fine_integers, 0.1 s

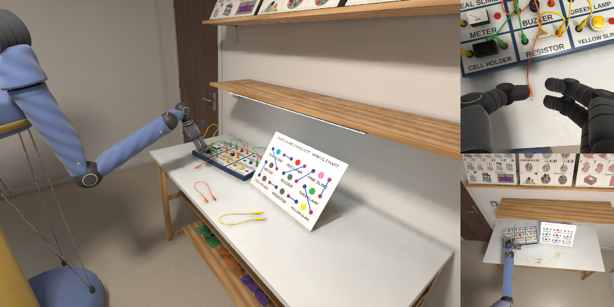R 616 -686 118, 25 -25 -93, -73 -68 -2, 20, tips 0 -22 159, 15 21 160, -15 21 160. Base. Camera -565 -1161 691, 88 23 -42, 26 -97 1
61568,-68573,11781,27162,-11923,5135,2037,0,-2218,15896,1517,2062,16037,-1517,2077,15987,0,0,0

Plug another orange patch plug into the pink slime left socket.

60283,-68907,8399,28080,-12451,2166,2091,0,-2213,15898,1517,2051,16044,-1517,2011,15929,-9,5,1
